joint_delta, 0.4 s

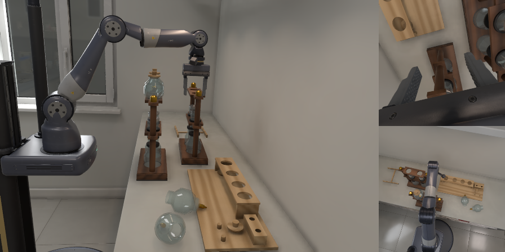R joints -8 39 48 -1 93 -83, 599 76 1190, 0 -2 -100, -100 -2 0, 70. Torso joints 574. Base. Camera 432 -1152 1399, 12 95 -28, 99 -11 5

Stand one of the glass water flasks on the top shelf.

R580453649531386592500 B500500500
